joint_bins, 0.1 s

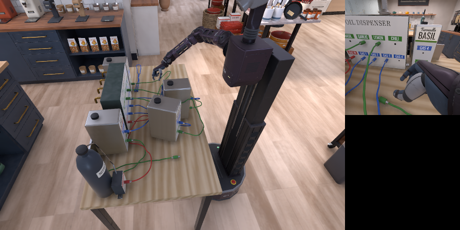R joints 38 77 -75 78 -10 18 135, 470 -398 1003, 19 60 -78, 96 -28 3, 15, tips 13 20 105, 13 59 105, 5 36 62, -8 34 55, -18 33 51. Torso joints 851. Base. Camera 581 802 1830, -13 -69 -71, -98 19 0

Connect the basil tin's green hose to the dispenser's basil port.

128 127 128 127 128 129 128 46 128 128 128 128 128 128 128 128 128 128 128 128 128 128 128 128 132 140 126
